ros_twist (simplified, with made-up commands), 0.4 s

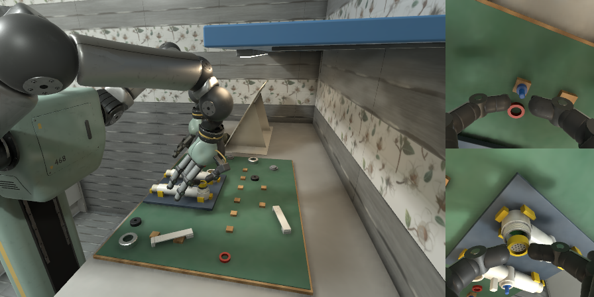R 507 12 68, -23 14 -96, -69 -72 7, 17, tips 0 -19 129, 23 83 143, 0 15 131, -23 82 143. L 435 266 41, 0 0 -100, 96 26 0, 16, tips 0 18 129, 23 -103 129, 0 -16 131, -23 -103 129. Base. Camera 684 -533 397, -20 91 -37, 98 20 -2

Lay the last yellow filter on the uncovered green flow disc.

right_twist: {linear: {x: 0.001, y: 0.001, z: -0.016}, angular: {x: 0.00, y: 0.00, z: 0.00}}
right_gripper: {position: 0.002}
right_thumb: {thumb_x: 0.000, thumb_y: 0.000, thumb_z: 0.000}
right_index: {index_x: 0.000, index_y: 0.000, index_z: 0.000}
right_middle: {middle_x: 0.000, middle_y: 0.000, middle_z: 0.000}
right_ring: {ring_x: 0.000, ring_y: 0.000, ring_z: 0.000}
left_twist: {linear: {x: 0.001, y: 0.001, z: -0.038}, angular: {x: 0.00, y: 0.00, z: 0.00}}
left_gripper: {position: 0.017}
left_thumb: {thumb_x: 0.000, thumb_y: 0.000, thumb_z: 0.000}
left_index: {index_x: 0.000, index_y: 0.000, index_z: 0.000}
left_middle: {middle_x: 0.000, middle_y: 0.000, middle_z: 0.000}
left_ring: {ring_x: 0.000, ring_y: 0.000, ring_z: 0.000}
cmd_vel: {linear: {x: 0.000, y: 0.000}, angular: {z: 0.000}}
